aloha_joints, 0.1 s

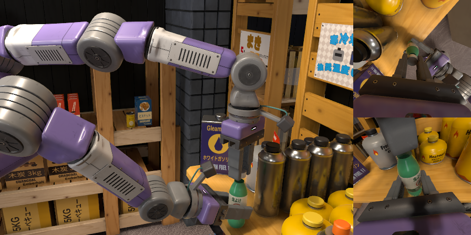R joints -9 96 13 58 149 30 -15, 650 200 47, 70 63 -34, 67 -74 0, 43. L joints -10 81 -54 31 35 76 142, 645 197 141, 0 0 -100, -45 -89 0, 26. Torso joints 386. Camera 715 -460 494, -30 89 -33, 95 32 1
[-0.171, 1.420, -0.950, 0.548, 0.607, 1.319, 2.477, 0.28, -0.156, 1.681, 0.218, 1.010, 2.597, 0.515, -0.264, 0.46, 0.386]

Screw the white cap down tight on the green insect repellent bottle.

[-0.171, 1.419, -0.950, 0.548, 0.607, 1.319, 2.477, 0.25, -0.155, 1.681, 0.219, 1.009, 2.594, 0.515, -0.263, 0.42, 0.386]
